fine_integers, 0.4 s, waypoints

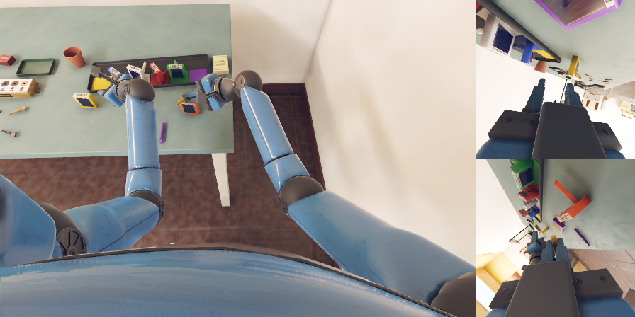R 592 239 121, 15 84 -52, -46 -41 -79, 9. L 603 518 103, 39 79 -47, -92 39 -11, 41. Camera 93 10 733, 45 7 -89, 15 -99 0
59217,23923,12072,-20402,5952,1241,859,60321,51764,10253,-12284,17290,6004,4060

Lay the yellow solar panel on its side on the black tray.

60003,23059,11772,-20163,8126,1120,0,60295,55943,9408,-14182,15545,8917,4060
